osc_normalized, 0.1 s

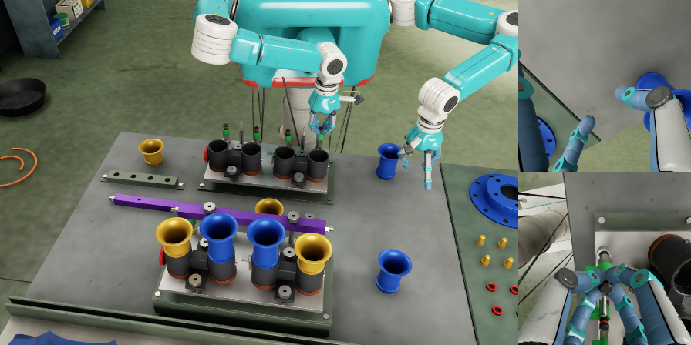R 325 15 134, 1 0 -100, 57 -82 0, 7, tips 0 -8 122, 10 0 123, 0 12 122, -11 0 123. L 450 251 110, -1 0 -100, 0 -100 0, 34, tips 0 24 123, 96 0 109, 0 -23 123, -96 0 109. Base. Camera 1316 -193 916, -72 3 -69, 3 100 0

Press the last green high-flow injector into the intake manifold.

[0.000, 0.000, 0.000, 0.000, 0.000, 0.000, 1.00, 0.000, 0.000, 0.000, 0.000, 0.000, 0.000, 0.000, 0.000, 0.000, 0.000, 0.000, 0.000, 0.000, 0.000, 0.000, 0.000, 0.000, 0.000, 0.46, 0.000, 0.000, 0.000, 0.000, 0.000, 0.000, 0.000, 0.000, 0.000, 0.000, 0.000, 0.000, 0.000, 0.000, 0.000]
